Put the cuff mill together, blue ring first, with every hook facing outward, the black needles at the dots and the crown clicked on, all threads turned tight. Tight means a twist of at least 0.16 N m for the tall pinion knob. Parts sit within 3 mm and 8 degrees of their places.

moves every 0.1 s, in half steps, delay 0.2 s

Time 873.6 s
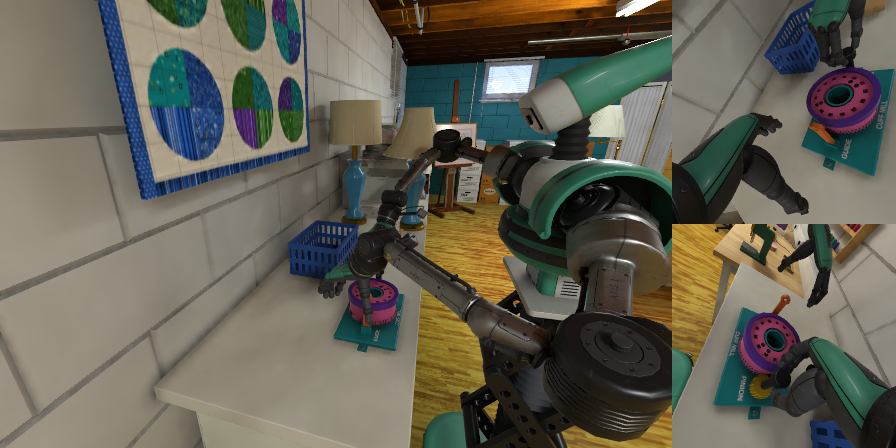C520 R531609459500600501453501412033t515523624i523572625m506571625r490540566l478539560e599531533 L509604402500600500556500417096t515517620i521389622m504388623r488388618l472391599e569563312

R499500498498410501500i500499500e462548473
R499500498498398501500
R499500498500392500500i499499500
R499500498500392500500i500499500e434520426
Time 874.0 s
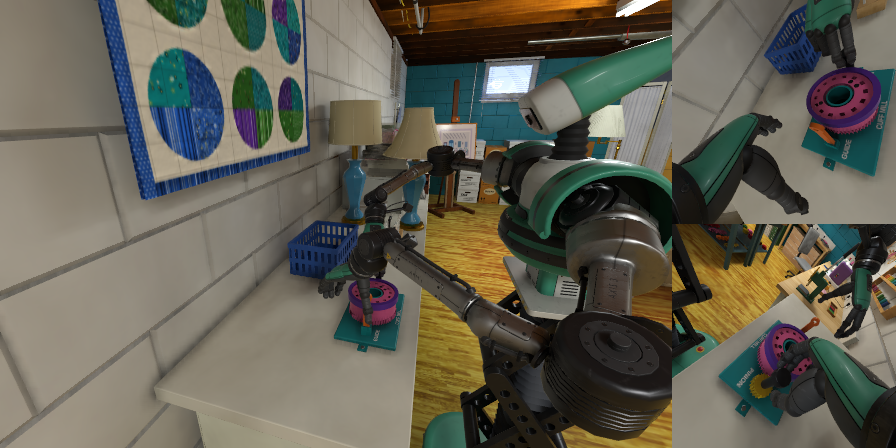C520 R531609459500600500508500400033t515523624i524572625m506571625r490540566l478539560e592542528 L509604401500600500556500417096t515517620i521389622m504388623r488388618l472391599e569563312

R499500498500390500500
R497500499500390500500e440502410
R499500498500390500500
R500498500501392502500
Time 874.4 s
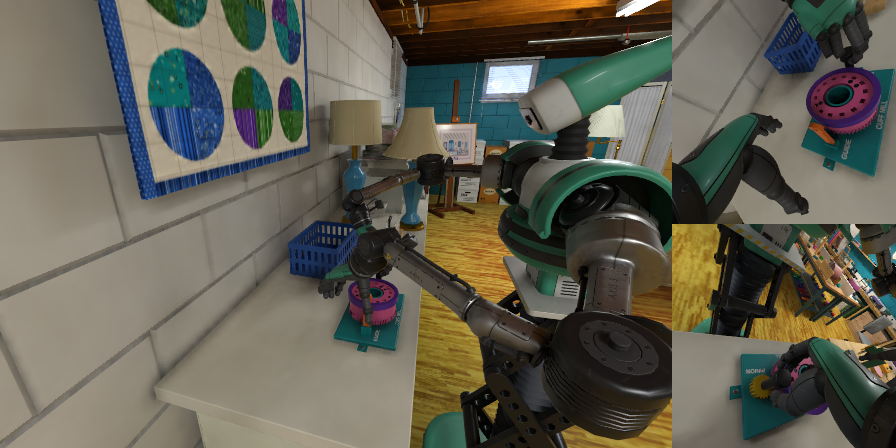C520 R531610459500600499576499436033t515523624i524571625m506571625r490540566l478539560e579546512 L508604401500600500556500417096t515517620i521389622m504388623r488388618l472391599e569563312

R500498500504392502500e469488424
R500500500504394502500
R500498500503408501500
R500500500501428502500e492484474
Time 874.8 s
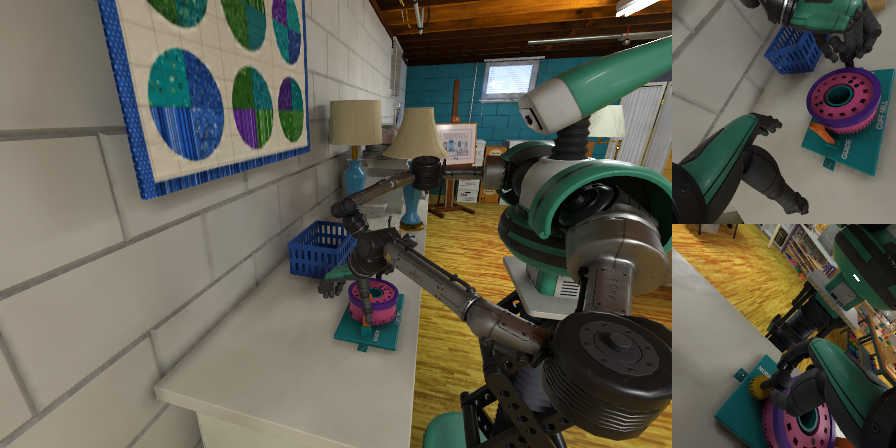C520 R531609458500600499600500507033t515523624i524571625m506571625r490540566l478539560e572544497 L508604401500600500556500417096t515517620i521389622m504388623r488388618l472391599e569563312

R498500501501460502500
R499500503501486502500
hold
hold
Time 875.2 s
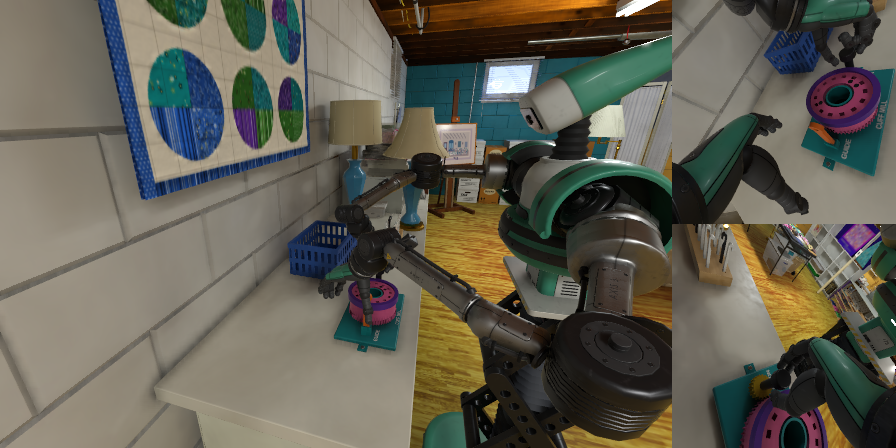C520 R531609458500600499592500540033t515523624i524571625m506571625r490540566l478539560e571542493 L509604401500600500556500417096t515517620i521389622m504388623r488388618l472391599e569563312

Rt500502500i500497500m500497500
Rt500504500i500495500m500495500
Ri500495500m500495500
Rt500504500i500495500m500500499
Rt500501500i500499499m500498499
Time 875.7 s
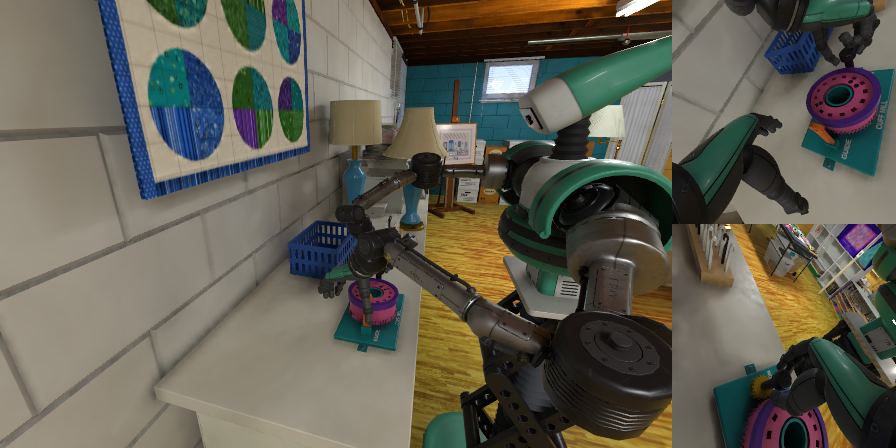C520 R531609458500600500592500540028t515525624i524568626m506568626r490540566l478539560e571542494 L509604401500600500556500417096t515517620i521389622m504388623r488388618l472391599e569563312

Rt501507499i499496499m500495499r500500499l501501499
Rt501513497i499493498m500492498r500500497l501500497
Rt502516496i499491498m499491497l501500497
R498500501500506500500r500500497l501500497
R498500501500530500500t501516496i498491498m499490497r500500497l501501497
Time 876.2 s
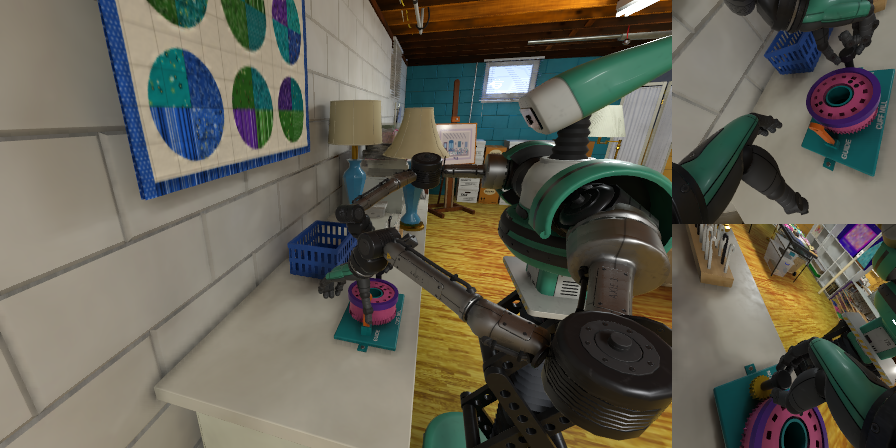C520 R531609458500600500592500540025t515527624i524566625m506567625r490540564l479539557e571542494 L509604401500600500556500417096t515517620i521389622m504388623r488388618l472391599e569563312

R498500501500558500500m500490497
R498500501500584500500r500500497l500500498e511510534
R498500501500600500500i499490497l500500498
R499500503502608499500r500501497l500500498
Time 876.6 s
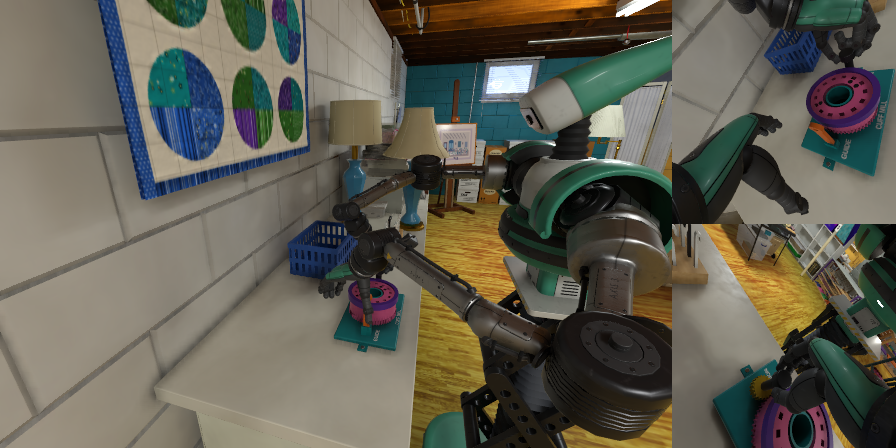C520 R531609458500600500600500504024t514528624i524566626m506567626r490540560l479540554e572544497 L509604401500600500556500417096t515517620i521389622m504388623r488388618l472391599e569563312

R499500503500610500500e537504582
R499500503500610500500
R499500503500610500500t503515495r500501498l500501499e558492591
R499500503500610500500
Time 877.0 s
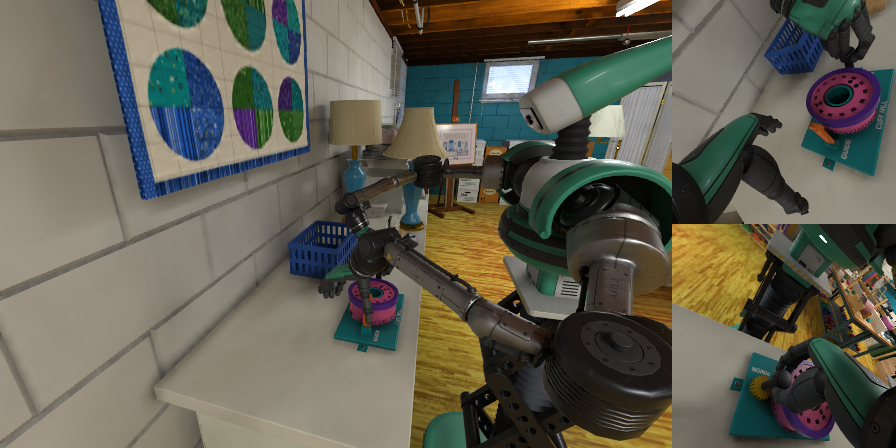C520 R531610458500600501566500425024t514528624i524566625m506567626r490541558l479540552e579545513 L509604401500600500556500417096t515517620i521389622m504388623r488388618l472391599e569563312

R501500504500610500500e567478580
R501500504501610502500r499502499l500501499
R501500504501606502500
R502500503498594501500e548450537
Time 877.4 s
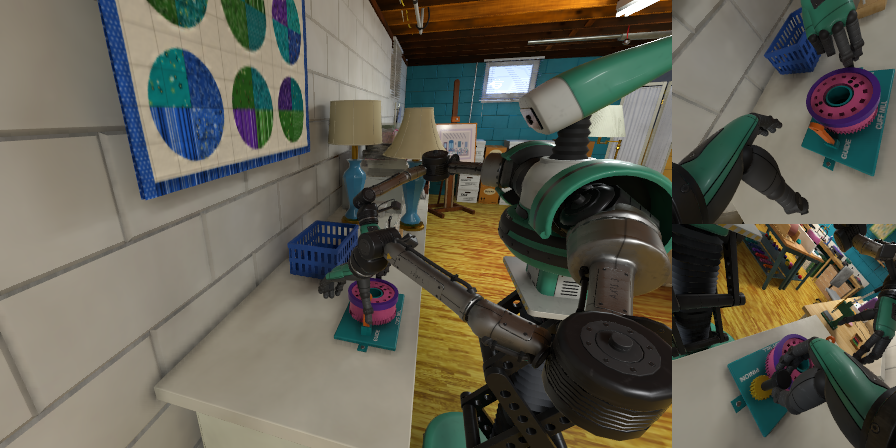C520 R531610458501600501503501400024t515528624i525566626m506567626r490542556l478541551e592541529 L509604401500600500556500417096t515517620i521389622m504388623r488388618l472391599e569563312

R501500504499580503500
R501500504501572502500e515420497
R502500503502564499500
R503500505502556499500e498436480
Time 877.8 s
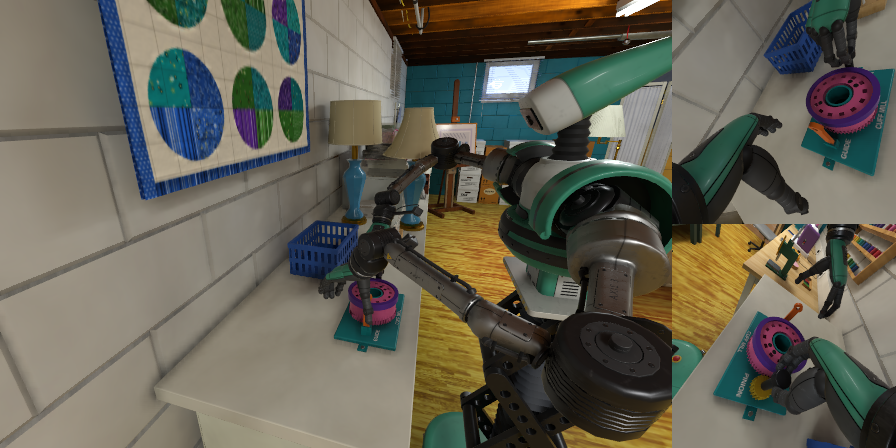C520 R531610458500600500440500420024t516528624i525566625m506567626r490543556l478542551e598529533 L509604401500600500556500417096t515517620i521389622m504388623r488388618l472391599e569563312

R505502504502552499500e500480493
R507502503502556499500e505520511
R506502501502572499500e501566519
R504502502503590501500
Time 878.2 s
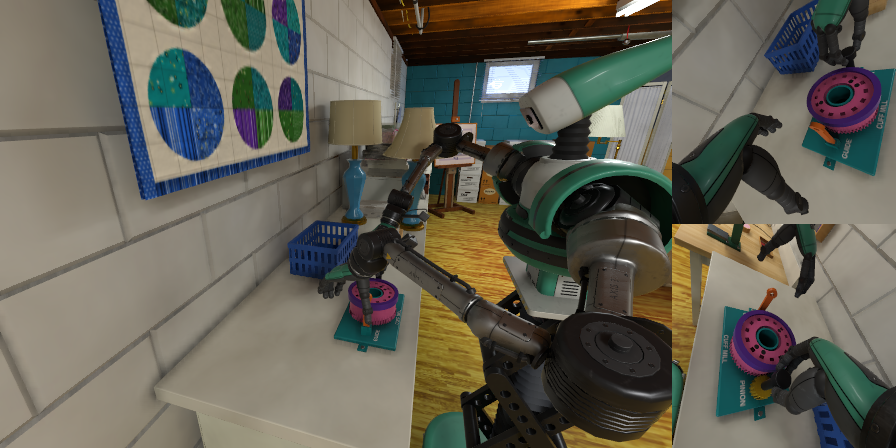C520 R531610458501600500417500444024t515528624i525566625m506567626r490543556l478542551e599524531 L508604401500600500556500417096t515517620i521389622m504388623r488388618l472391599e569563312

R504500502503602501500
R503500501503606501500
R503500501503608501500e433514435
R503500501503610501500
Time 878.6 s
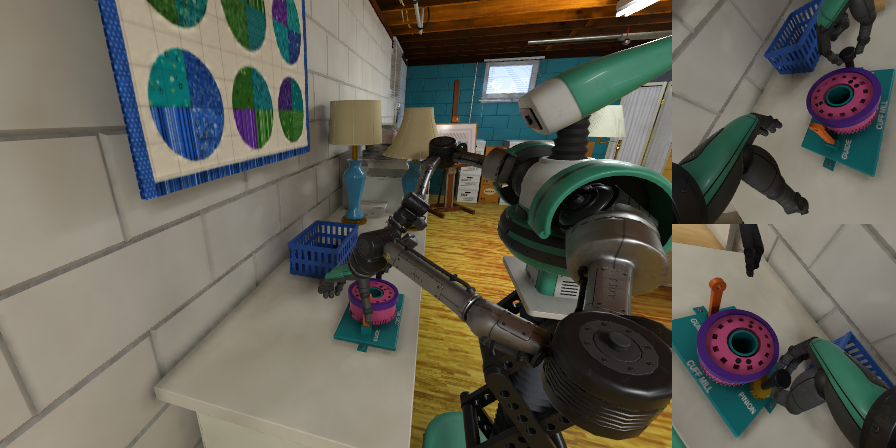C520 R531610458500600499401500511024t516528624i525566625m506567626r490543556l478542550e592534528 L508604401500600500556500417096t515517620i521389622m504388623r488388618l472391599e569563312

R502500499503610498500e434510419
R502500499503610498500e441510414
R502500499503608498500
R500500500502606499500e464510430
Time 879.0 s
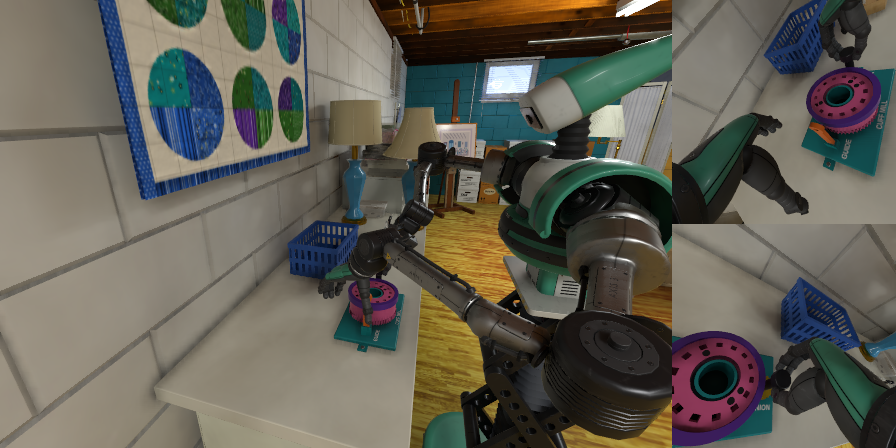C520 R531610458500600500438500579024t516527624i525566625m506566625r490543556l478542550e579536512 L509604401500600500556500417096t515517620i521389622m504388623r488388618l472391599e569563312

R500500500500594500500
R500500500502578499500e482510456
R502500499502548499500e490500471
R502500499500520500500t500516496
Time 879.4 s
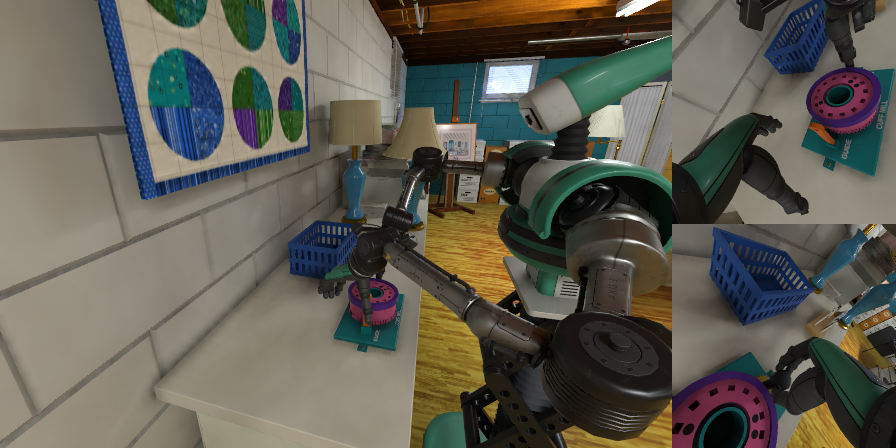C520 R531610458500600500507500600024t516527624i524565625m506566625r490543556l478542550e573539500 L509604401500600500556500417096t515517620i521389622m504388623r488388618l472391599e569563312

hold
hold
Rt501514496i498492498m500493497
Rt500506499i499497499m500497499
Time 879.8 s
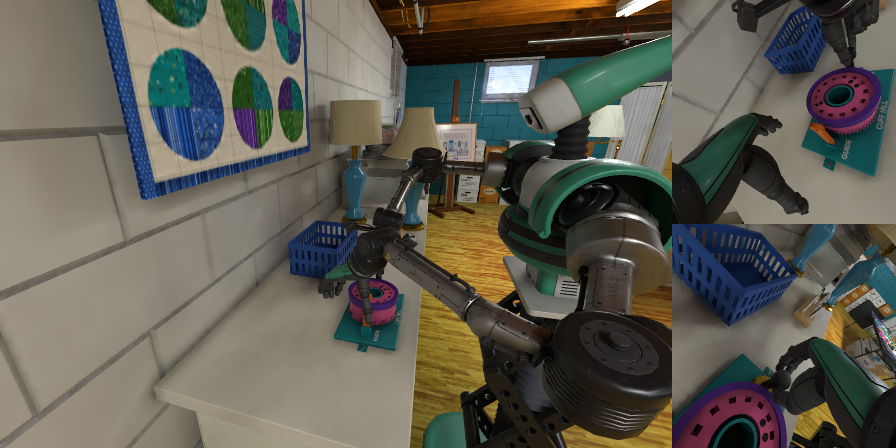C520 R531610458500600500511500599025t515527624i524566625m506567625r490543556l478542550e573539499 L508604401500600500556500417096t515517620i521389622m504388623r488388618l472391599e569563312

Rt500499500i500501500m500501500
Rm500501500
Rt500498500i500501500m500501500
Rt500498500i500502500m500502500
R500500500t500497500i500502500m500502500
Rt500499500i500502500
R500500500500498500500i500501500
R500500500500478500500i500501500m500501500r500498504l500499504
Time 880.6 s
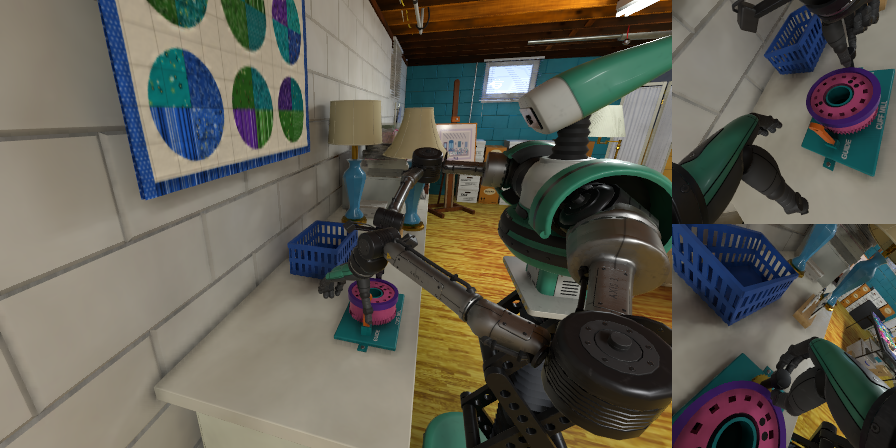C520 R531610458500600500510500599032t515523624i525570625m506570626r490543556l478542550e573539499 L509604401500600500556500417096t515517620i521389622m504388623r488388618l472391599e569563312

R501498502500450500500t500499500i499501500r500499504l500499503
R502498503500422500500r500498507l501498505
R504500502498404501500r500500504l501499502e526462552
R503498501498394501500r500501503l500500502
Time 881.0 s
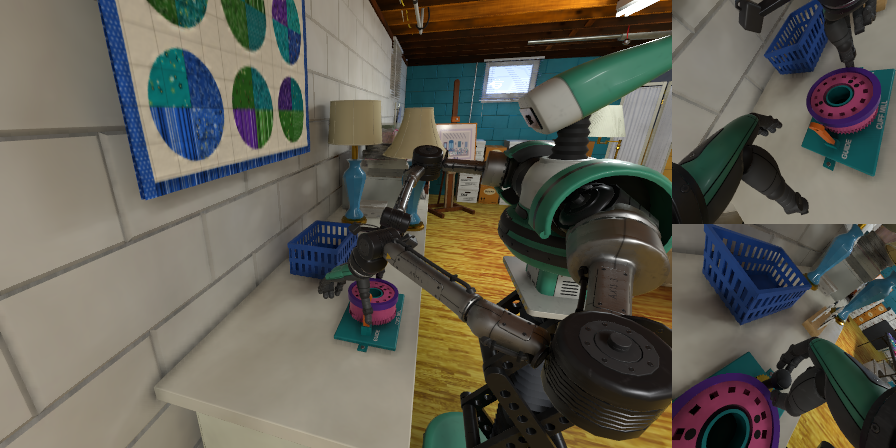C520 R531610458501600500478500598033t515523624i524571626m506571626r490541560l478540554e574536503 L508604401500600500556500417096t515517620i521389622m504388623r488388618l472391599e569563312

R504498502498392501500r500500502l500500502
R502498503498392501500r500500502e554470575
R502500503500392500500
R501500502500392500500r500499501l501500502
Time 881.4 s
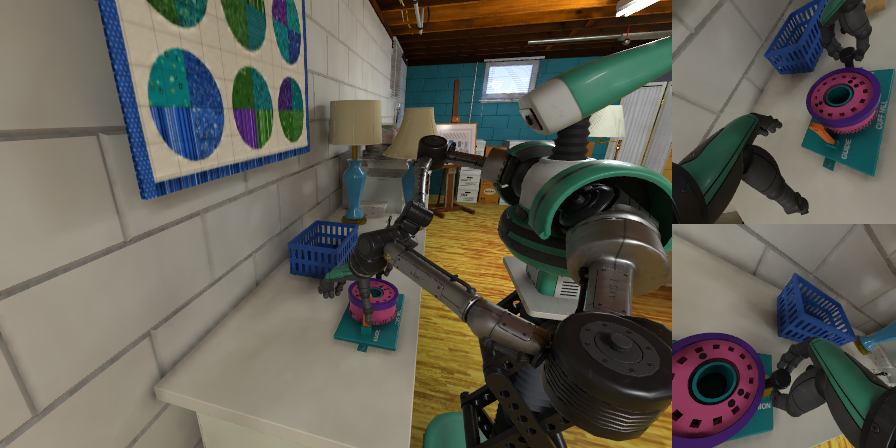C520 R532610458500600500416500554033t515523624i524571626m506571626r490541564l478540557e583529517 L509604401500600500556500417096t515517620i521389622m504388623r488388618l472391599e569563312

R501500502497392499500r500499501e565492567
R501500504497396499500
R501500504497400499500r500500501e539470524
R499502503497414499500e518454497
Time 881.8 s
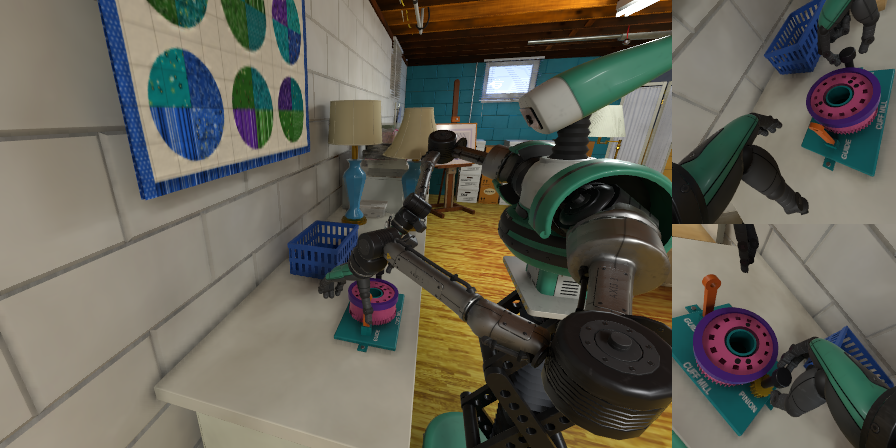C520 R532610459501600501405501470034t515523624i524572626m506572626r490540565l479540559e596526530 L509604401500600500556500417096t515517620i521389622m504388623r488388618l472391599e569563312

R498498501497434499500i500497499m500499499
R496498501498446501500e501492497
R496496501498450501500m500498499e506536520
R497498502498446501500e506578530
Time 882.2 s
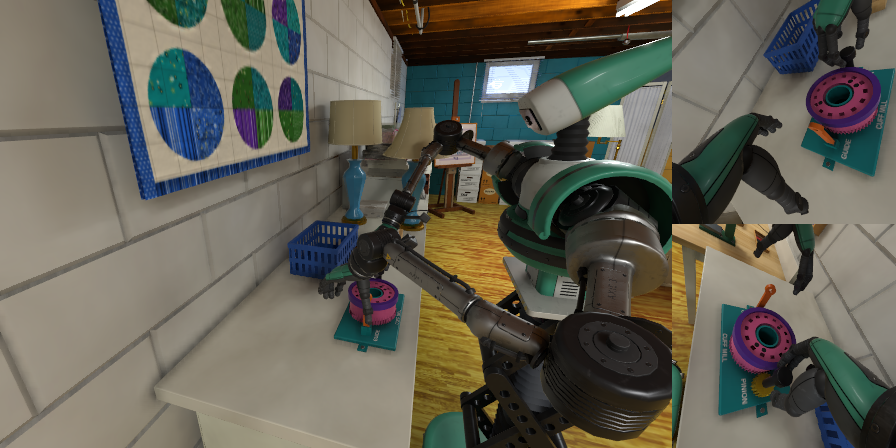C520 R531610458500600501429501429034t515523624i524571625m506571625r490541566l479540559e598520529 L508604401500600500556500417096t515517620i521389622m504388623r488388618l472391599e569563312

R499500503500436500500
R499498503498426501500i500501500
R498500501498414501500
R499500498500402500500i500499501m500500501
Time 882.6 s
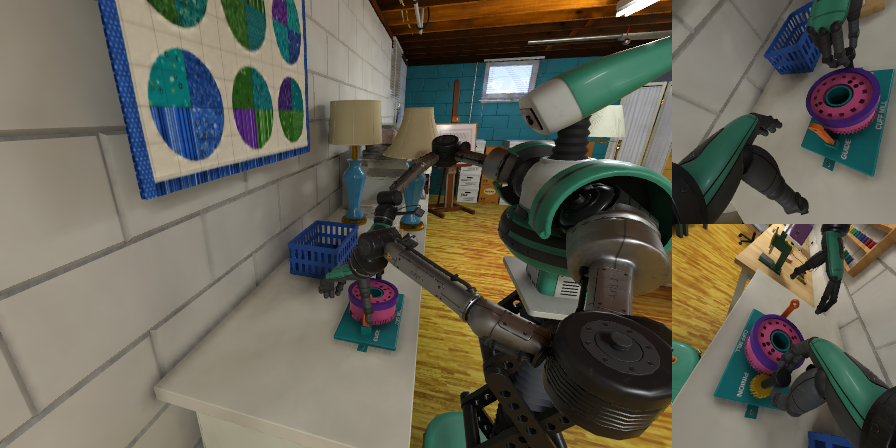C520 R531610459500600501463501407034t515523624i524571625m506571625r490541566l479540559e598535533 L509604402500600500556500417096t515517620i521389622m504388623r488388618l472391599e569563312

R499500498500394500500e441538446
R499500498497392499500
R497500499498390501500e433514420
R500502500500390500500
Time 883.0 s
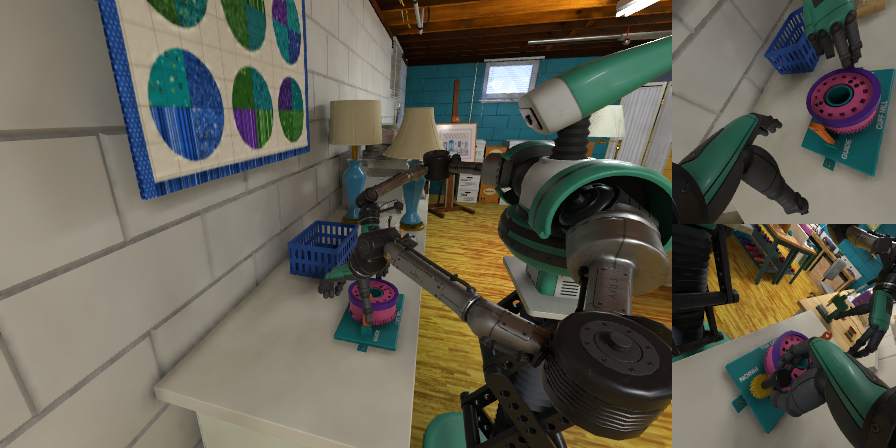C520 R531610459500600500535500406034t515523624i524571626m506571626r490541566l479540559e587545524 L509604401500600500556500417096t515517620i521389622m504388623r488388618l472391599e569563312

R499500498503390501500e445498409
R499500498503392501500
R499500498501390502500e462492417
R500500500501390502500
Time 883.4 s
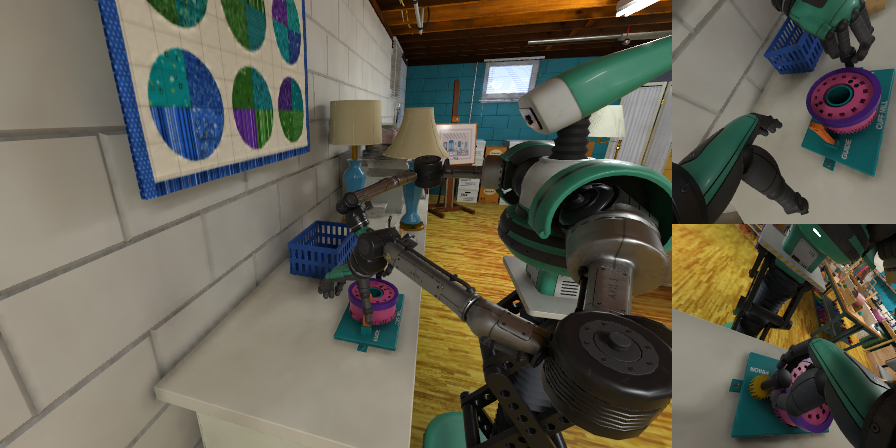C520 R531610458500600499595499467033t515523624i524571626m506571626r490541566l479540559e575546506 L508604401500600500556500417096t515517620i521389622m504388623r488388618l472391599e569563312

R500500500504400502500
R500498500504416502500e488482462
R499498503503440501500
R499500503501470502500
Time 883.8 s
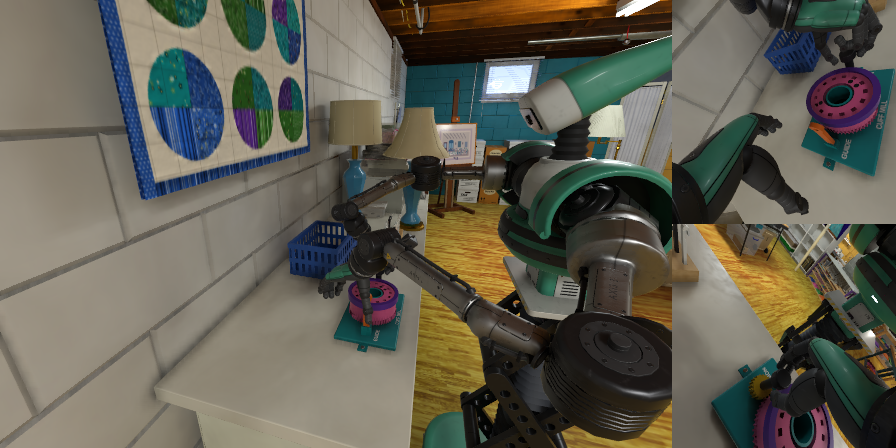C520 R531610458501600500594500533033t515523624i524571626m506571626r490541566l479540559e571544494 L509604401500600500556500417096t515517620i521389622m504388623r488388618l472391599e569563312

hold
hold
hold
Rt500504500i500493499m500494499
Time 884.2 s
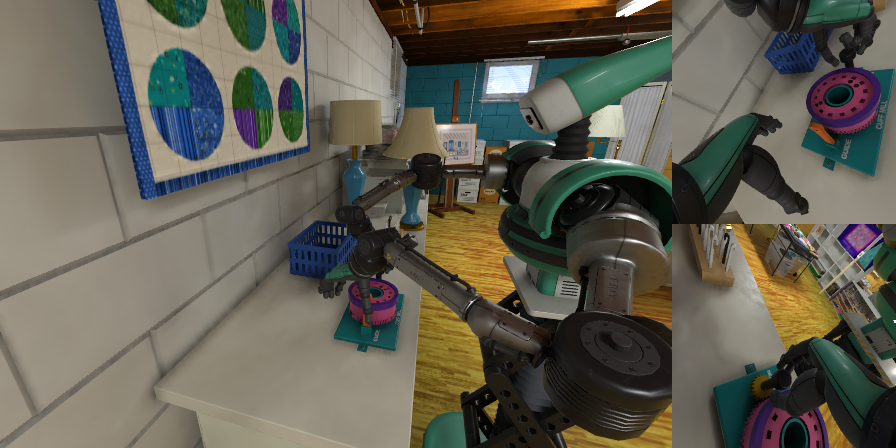C520 R531610458500600500591500540033t515523624i524571626m506571626r490541566l479540559e571543493 L509604401500600500556500417096t515517620i521389622m504388623r488388618l472391599e569563312

R500498500
Ri500493500m500497500
Rt500503501i499500500m500501500
Rt500503500i499498499m500497499
Rt501509498i499494498m500494498r500500498l500500498
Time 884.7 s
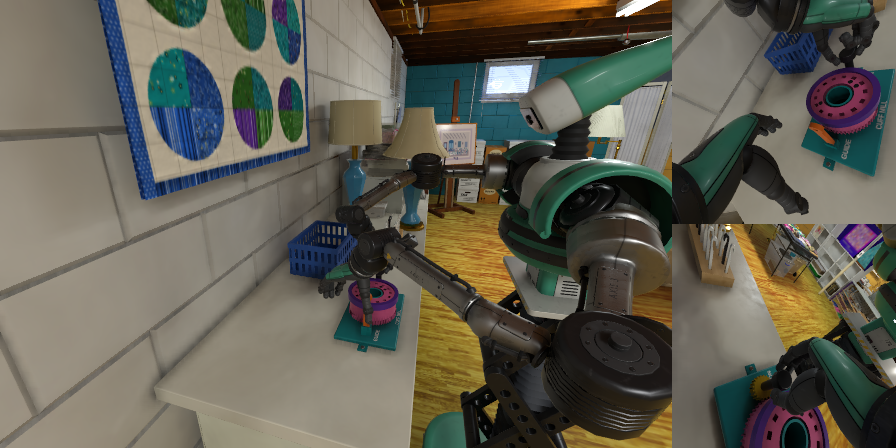C520 R531610458500600500592500540027t515526625i524567626m506569626r490541566l479540559e571543494 L509604401500600500556500417096t515517620i521389622m504388623r488388618l472391599e569563312

Rt501514495i499490497m500490496r500500497
Rt501515495i499490497r500500497l501500497
R500500500500516500500t501515495i498489497m500489496r500500497
R500498500500542500500t501515496m500490497r500500497l501501498
R498498501500570500500r500500497l500500498e506510523
R498500501500592500500r500500497l500500498
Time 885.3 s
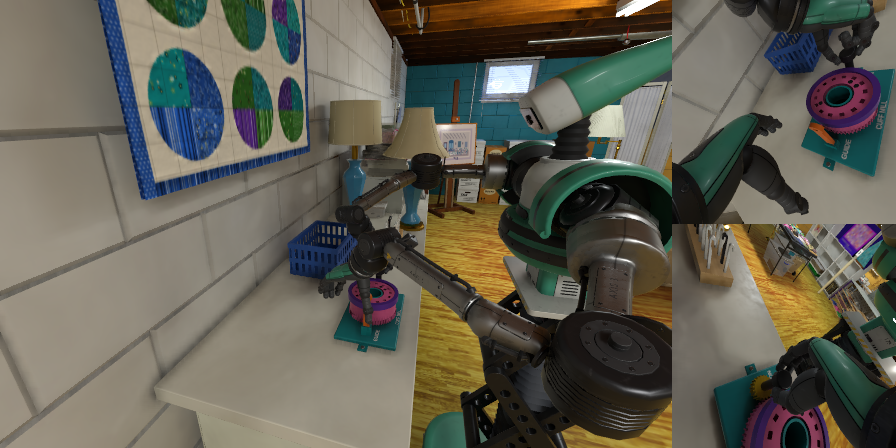C520 R531610458500600500595500533024t515528624i524565625m506567625r490540562l479540556e571544495 L509604401500600500556500417096t515517620i521389622m504388623r488388618l472391599e569563312

R498500501500604500500e521508558
R498500501500608500500t502515496r500501497l500501498
R499500503500610500500e542502585
R499498503500610500500
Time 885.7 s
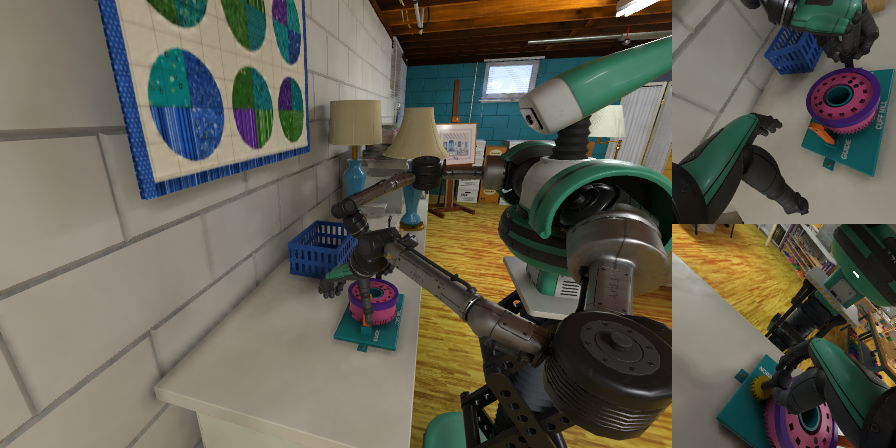C520 R531610458500600500595500467024t515528624i524566625m507567625r490540559l479540554e575546506 L509604401500600500556500417096t515517620i521389622m504388623r488388618l472391599e569564312

R499498503500610500500r500501498l500501498e559492588
R499500503500610500500
R501500504501610502500e568478577
R501500504501610502500
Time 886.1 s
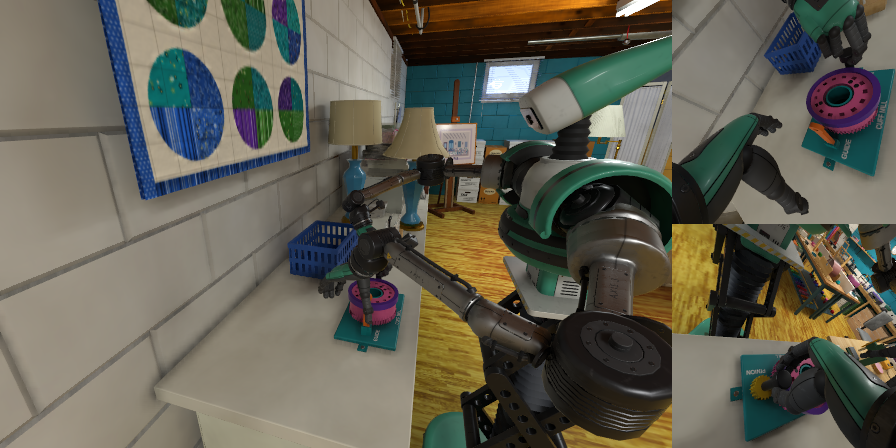C520 R531610458501600501534501406024t515528624i524566625m507567625r490542556l478542551e587545523 L509604401500600500556500417096t515517620i521389622m504388623r488388618l472391599e569563312

R501500504499602503500e559456550
R501500504498588501500e538440527
R501500504501576502500
R501500504501570502500e508424490
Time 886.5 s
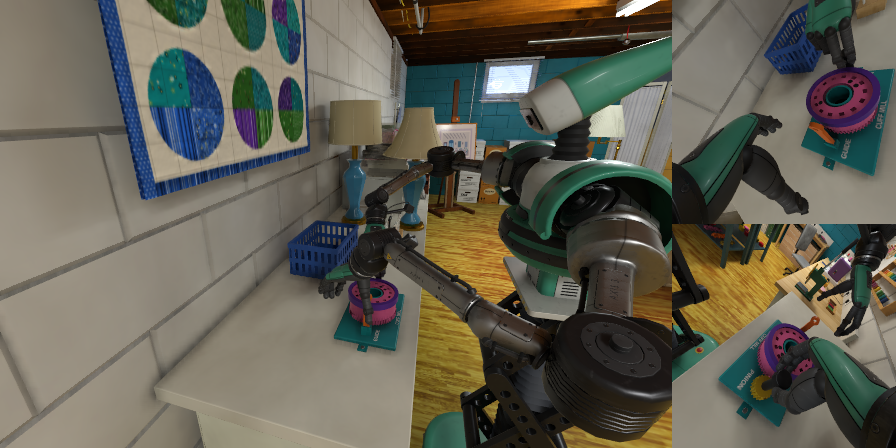C520 R531610458500600500470501405024t515528624i524566625m507567626r490542556l478542551e597536533 L509603401500600500556500417096t515517620i521389622m504388623r488388618l472391599e569563312

R502500506500562500500e504432485
R503500505502556499500e504470495
R505502504502556499500e507514510
R505502504502566499500e504552517
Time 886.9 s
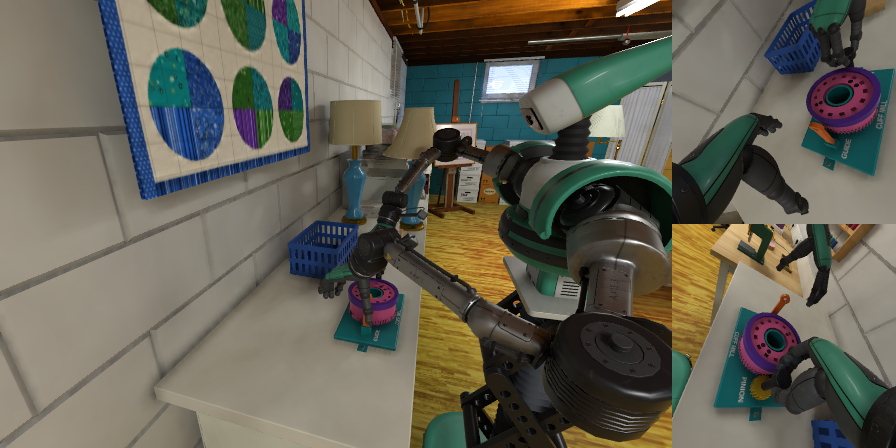C520 R531610458500600499429500429024t515528624i524566626m507567626r490542556l478542551e599524531 L509604401500600500556500417096t515517620i521389622m504388623r488388618l472391599e569564312

R505502504503584501500
R502500503503598501500
R501500502503606501500
R503500501503608501500e437518444
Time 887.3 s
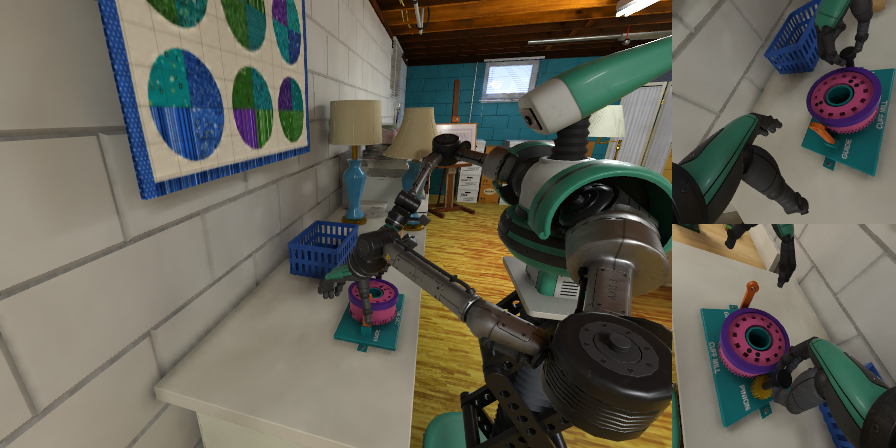C520 R531610458501600499401500483024t516528624i524566626m507568626r490542556l478542551e596533532 L508604401500600500556500417096t515517620i521389622m504388623r488388618l472391599e569563312

R503500501503610501500
R503500501503610498500e432510418
R503500501503610498500e438510414
R501500502504608499500
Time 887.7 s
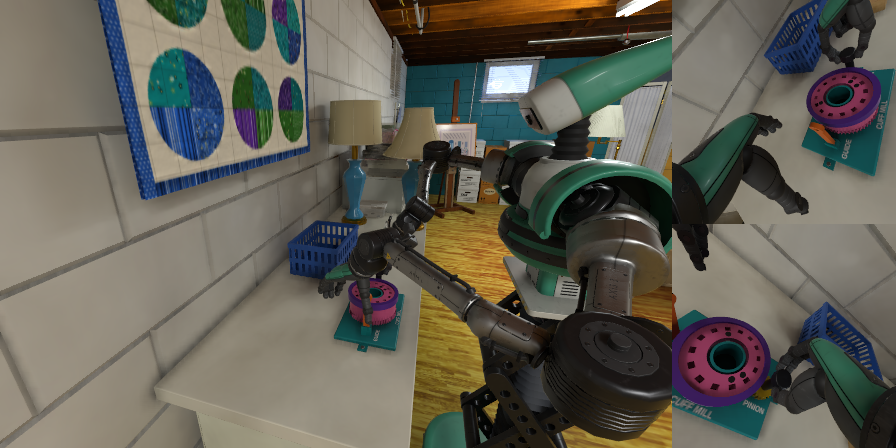C520 R531610458500600499413500550024t516528624i524566626m507567626r490542556l478542551e583537519 L508604401500600500556500417096t515517620i521389622m504388623r488388618l472391599e569563312

R503500501502608499500e459516426
R503500501502600499500e468510437
R502500499502586499500e478512450
R502500499502562499500e487504463
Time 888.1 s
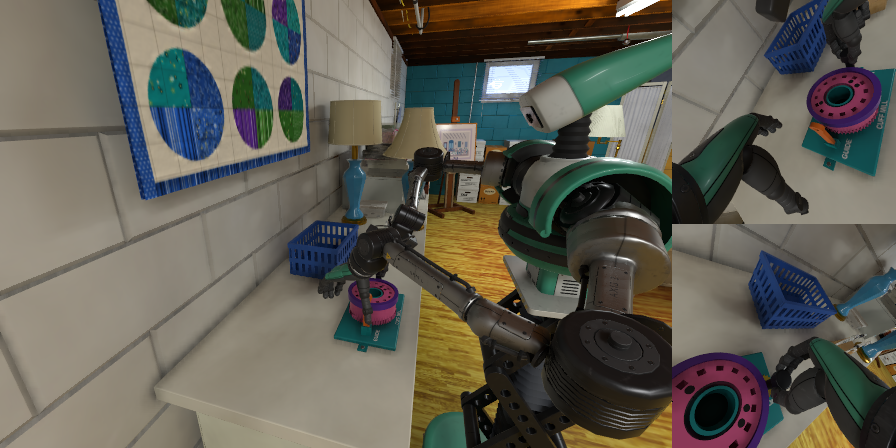C520 R531610458500600500474500597024t516527624i524565625m507567625r490542556l478542551e574540504 L509604401500600500556500417096t515517620i521389622m504388623r488388618l472391599e569564312

R502500499500530500500
hold
hold
hold
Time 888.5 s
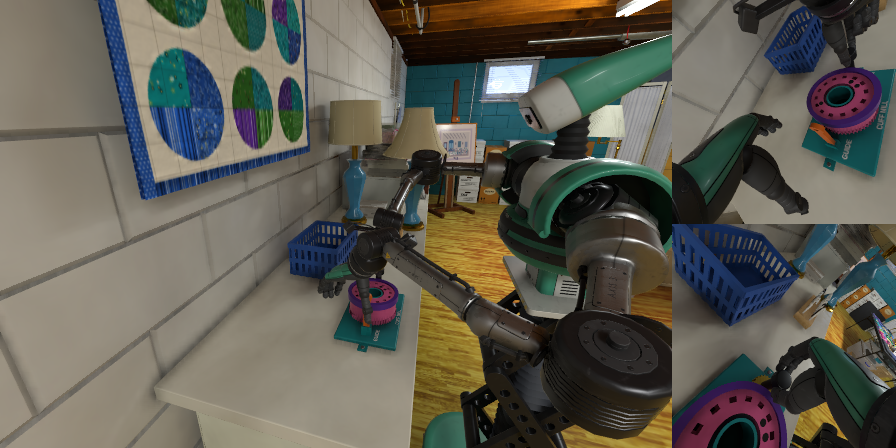C520 R531610458500600500511500599024t516527624i524565625m507567625r490542556l478542551e573540499 L508604401500600500556500417096t515517620i521389622m504388623r488388618l472391599e569563312

Rt500509498i499495499m499495498r500501500
Rt500501500i500499500m500499500r500501500
Rt500499500i500501500m500501500r500499500
Rt500498500i500501500m500501500r500499500
Rt500498500i500502500m500502500
Rt500497500i500502500m500502500
